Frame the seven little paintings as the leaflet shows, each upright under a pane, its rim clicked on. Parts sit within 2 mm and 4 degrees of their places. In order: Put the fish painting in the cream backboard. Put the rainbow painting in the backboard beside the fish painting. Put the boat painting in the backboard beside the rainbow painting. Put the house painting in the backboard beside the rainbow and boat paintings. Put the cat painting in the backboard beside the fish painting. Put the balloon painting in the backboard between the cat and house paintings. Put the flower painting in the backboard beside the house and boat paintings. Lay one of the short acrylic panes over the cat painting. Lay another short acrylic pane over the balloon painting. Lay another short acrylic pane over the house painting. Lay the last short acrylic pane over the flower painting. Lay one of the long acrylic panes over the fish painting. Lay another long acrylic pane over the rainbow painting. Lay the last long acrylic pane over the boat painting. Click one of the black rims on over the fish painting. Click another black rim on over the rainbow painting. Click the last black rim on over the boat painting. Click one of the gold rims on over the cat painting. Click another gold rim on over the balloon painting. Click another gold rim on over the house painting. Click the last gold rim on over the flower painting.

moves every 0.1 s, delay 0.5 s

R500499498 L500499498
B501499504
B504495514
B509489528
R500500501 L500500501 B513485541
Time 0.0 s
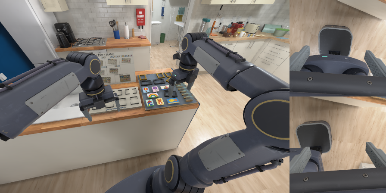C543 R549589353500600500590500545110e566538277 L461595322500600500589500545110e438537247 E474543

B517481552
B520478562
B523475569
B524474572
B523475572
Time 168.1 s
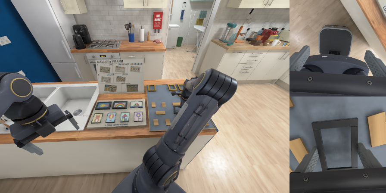C542 R569650381499600501515499599076e554548315 L428595296500600500564500577110e437537218 E450542

R436496512502496501500e502510518
R435498513502495501500e500513524
R435499512502495502500e497515528
R438502511502496502500
R443505511502496501500
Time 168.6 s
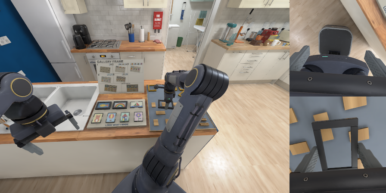C542 R536643387497600504507497600076e549547318 L428595296500600500564500577110e437537218 E450542

R454510509502496501500
R465513506502497501500
R480513503
R491512500
R498507499
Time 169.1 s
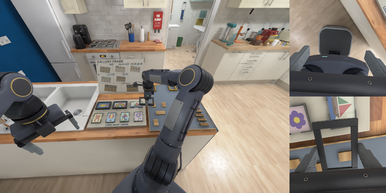C542 R501643394495600506499494600076e546556334 L428595296500600500564500577110e437537218 E450542

hold
hold
R500499499
R500501499
R501504498
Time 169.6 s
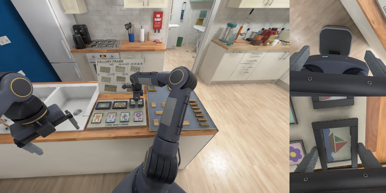C542 R488650397494600508495492600076e542561341 L428595296500600500564500577110e437537217 E450542

R501505498
R501504499
R499502500
R498501501
R498501500499500499500
R499502499497500498500
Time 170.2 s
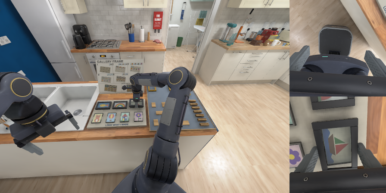C542 R488652397494600508495492600076e542562341 L428595296500600500564500577110e437537218 E450542

R499503499496500497500
R500504499496500497500
R500504498497500498500
R500504498
R500504499499500500500
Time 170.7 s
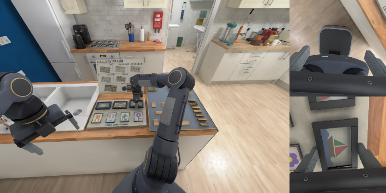C542 R488654397495600507495493600076e542563343 L428595296500600500564500577110e437537218 E450542

R500506499
R500508498
R500510498
R500513498e503508505
R500499500500500500500
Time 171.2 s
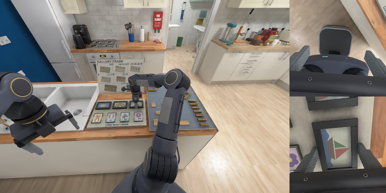C542 R487656397500600501495499600076e539566347 L428595296500600500564500577110e437537218 E450542

R500499499
hold
hold
hold
hold
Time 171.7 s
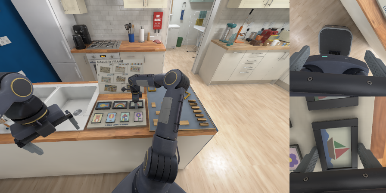C542 R487656398500600500495500600076e539567348 L428595296500600500564500577110e437537218 E450542

R500498498
hold
R500497498
hold
hold
R500499498
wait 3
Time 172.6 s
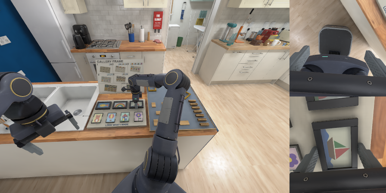C542 R488656397500600500495500600076e540567347 L428595295500600500564500577110e437537217 E450542

hold
hold
hold
hold
R500499499500500500510
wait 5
R501496498
R502485499500501500500
R506476500500505500503
R520477505500515500500
R536483510500525500500
R546488514500532500500
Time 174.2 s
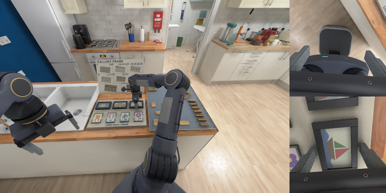C542 R488656397500600500495500600086e540567347 L428595296500600500564500577110e437537218 E450542

R549492515500535500500
R551494516500537500500
R551495516500536500500e512502496
R552497516500536500500
R551499515500536500500
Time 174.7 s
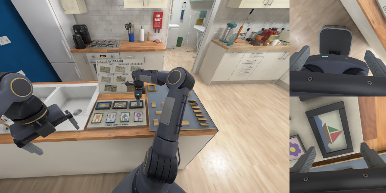C542 R496647400500600500517500599089e542562342 L428595296500600500564500577110e437537218 E450542

R550499515500536500500
R550499515500536500500
R548500514500535500500
R546501513500533499500
R537503511500526500500
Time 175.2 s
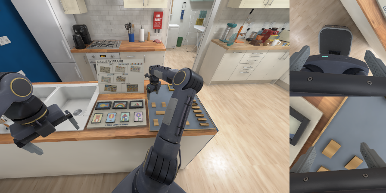C542 R527644411499600500580501560089e548562339 L428595296500600500564500577110e437537218 E450542

R530504509501521500500
R521505505501514499500
R512505502500508499500
R505503501500504500500
hold
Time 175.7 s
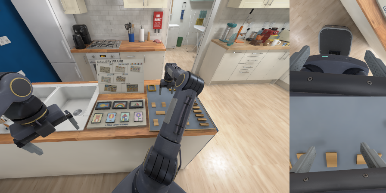C542 R550645419499600500600501504089e551567342 L428595296500600500564500577110e437537217 E450542

hold
hold
hold
B499499501
B496494504
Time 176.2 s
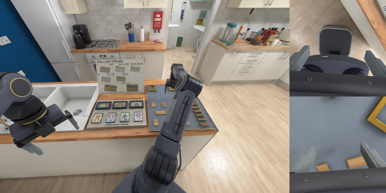C542 R560648422499600500598501479089e553572346 L428595296500600500564500577110e437537217 E450542

B490484510
R502500499 B483473517
B477464522
B472457526
B469452530
B468449533
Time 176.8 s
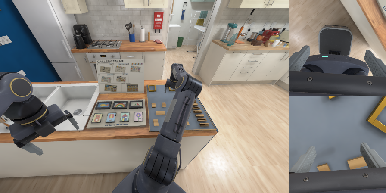C542 R561647422500600500598500480089e554572345 L428595296500600500564500577110e437537218 E450542

B467448533
B467448533
B469450531
B474458526
B478465522
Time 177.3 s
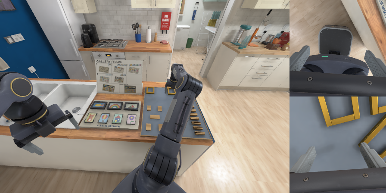C542 R560648422499600500598501480089e551572344 L428595296500600500564500577110e433537218 E450542

B484475516
B490485510
B496494504
hold
hold
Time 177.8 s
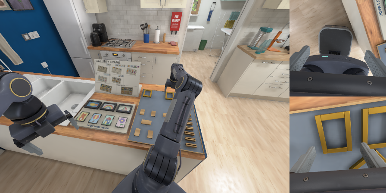C542 R560648422499600500598501480089e552572345 L427595295500600500564500577110e436537217 E450542

hold
hold
hold
hold
R498501499
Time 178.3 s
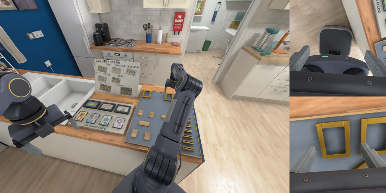C542 R560648422499600500598501480089e553572345 L428595295500600500563500577110e437537217 E450542

R497504499
R496508499
R496512499500499499500
R497514499
R499515498
R500514498
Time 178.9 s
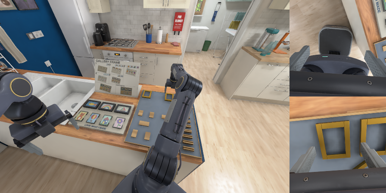C542 R560648422499600500598501480089e553572346 L428595296500600500564500577110e437537217 E450542

R500511498
R500506499
R500503499500500500473
hold
hold
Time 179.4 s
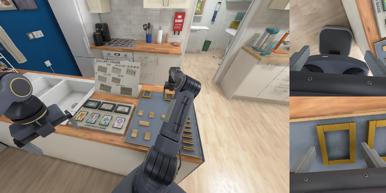C542 R558655422500600500598500481089e553574347 L428595296500600500564500577110e437537217 E450542

hold
hold
hold
R500497498
R499489498
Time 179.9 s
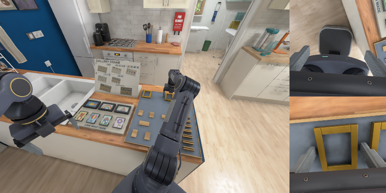C542 R558659422500600500598500481089e553576348 L428595296500600500564500577110e437537217 E450542

R495480497
R480475493501500500500
R463475487501500501500
R450478483
R442483481
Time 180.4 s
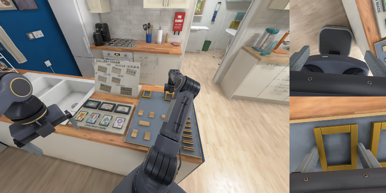C542 R558659422500600500598500481074e553575348 L428595296500600500564500577110e437537217 E450542

R437486479501500501500e485480488
R437489478e487484489
R437491478
R436492479501500501500
R437493479501500502500
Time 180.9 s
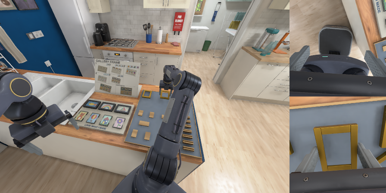C542 R544648418500600501598501480074e548565342 L428595296500600500564500577110e437537218 E450542

R436493478
R436495479
R437496479501500501500
R438497479e480504508
R438497479501499501500
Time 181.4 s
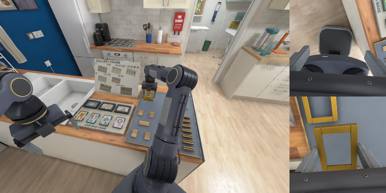C542 R509643407499600503598502480074e539556337 L428595296500600500564500577110e437537218 E450542

R436498479501499502500
R437498479
R436499478501500501500
R436500478501500501500
R437501479501500501500e458516507
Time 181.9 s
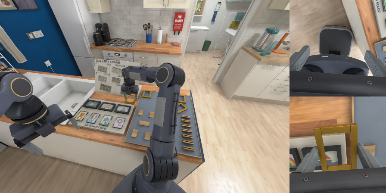C542 R475640395497600504598504480074e528556339 L428595296500600500564500577110e437537218 E450542

R437502479501500501500e456519504
R437503479502500501500e452520500
R438504479
R441506480501500502500
R445508482
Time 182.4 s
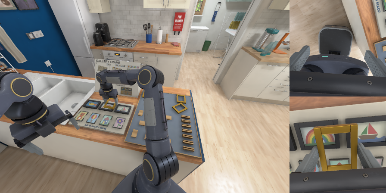C542 R440640384495600505598505481074e509561344 L428595296500600500564500577110e437537218 E450542

R455510485
R466513488501499501500
R479514493
R491513497501500501500
R498508499
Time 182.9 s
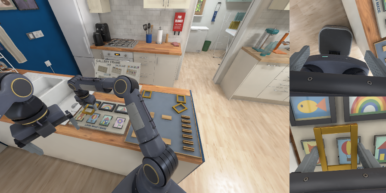C542 R406643373494600507598507481074e482573343 L428595296500600500564500577110e437537218 E450542

hold
R501499499
hold
hold
R501501499
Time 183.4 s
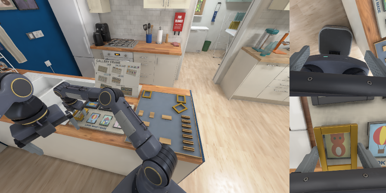C542 R389650368493599508598508481074e467583338 L428595296500600500564500577110e438537217 E450542

R501503499
R502505499
R501505499
R500503501
R499501502
R499501502499499498500
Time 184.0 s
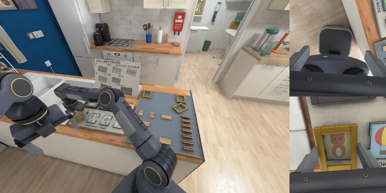C542 R389652367493599508598509481074e467583338 L428595296500600500564500577110e437537218 E450542

R500503500497499497500
R500504500496500496500
R501505499496500496500
R501505498497500498500
R501504498498500499500
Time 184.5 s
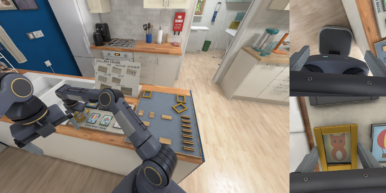C542 R389654368494600507598507482074e466586338 L428595296500600500564500577110e437537218 E450542

R501504499
R501506499
R501508499
R501511499
R501513499
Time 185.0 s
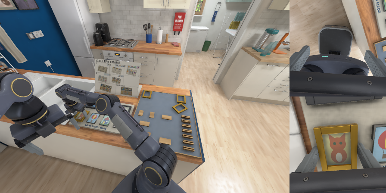C542 R389656368499600501598501481074e461592337 L428595296500600500564500577110e438537217 E450542

R501515499
R500500500
R501500499
hold
hold
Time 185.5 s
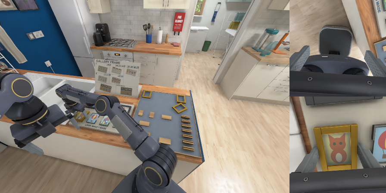C542 R388657369500600500598500481074e460594337 L428595296500600500564500577110e437537218 E450542

hold
hold
R501498499
hold
R501497499
hold
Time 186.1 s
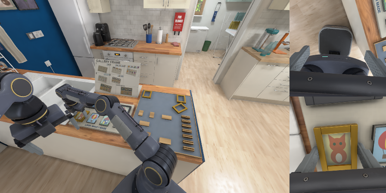C542 R389657368500600500598500481074e461593337 L428595296500600500564500577110e437537218 E450542

hold
R501499499
hold
hold
hold
R501499499500500500510
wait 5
R502495499
R503484499
R511475501500500500504
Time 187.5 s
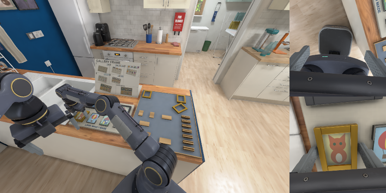C542 R389657368500600500598500481084e461593337 L428595296500600500564500577110e437537217 E450542

R530477506
R549482511
R561487514
R565491514500500500500
R565494514e556473510
R565495514
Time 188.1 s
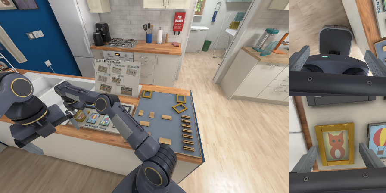C542 R391651368500600500598500482084e463589337 L429595296500600500564500577110e438537218 E450542

R566496515
R567496515
R567496515
R566497515
R565498515
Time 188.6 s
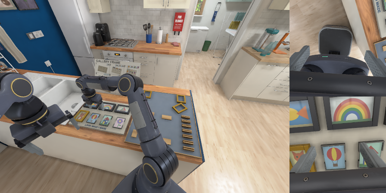C542 R425645377500600501598501481088e498566346 L428595296500600500564500577110e437537218 E450542

R565498514e535491488
R565497514e532492488
R565498514500501500500e526493487
R567498515e523494488
R565499515
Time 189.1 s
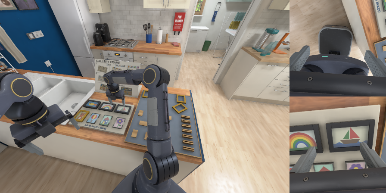C542 R458643386500600500598501482088e518558342 L428595296500600500564500577110e437537218 E450542

R566499515
R567499515
R565499514
R566500515
R566501515
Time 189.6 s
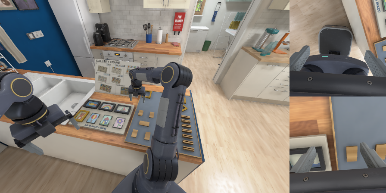C542 R494643395499600500598501481088e535553335 L428595296500600500564500577110e437537218 E450542

R567501515
R566501514e520517509
R564502514e521521511
R562503513e520524513
R555503512
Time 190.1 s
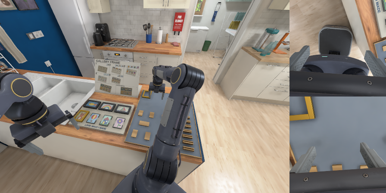C542 R530643404499600500598501481088e543554332 L428595296500600500564500577110e437537218 E450542

R548503510
R535504507
R523506505
R513505502
R506502500
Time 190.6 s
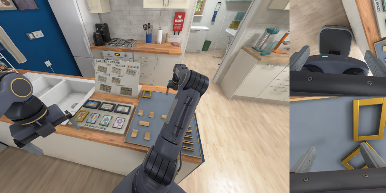C542 R565644413499600500598501481088e553564338 L428595296500600500564500577110e437537218 E450542

hold
hold
hold
hold
hold
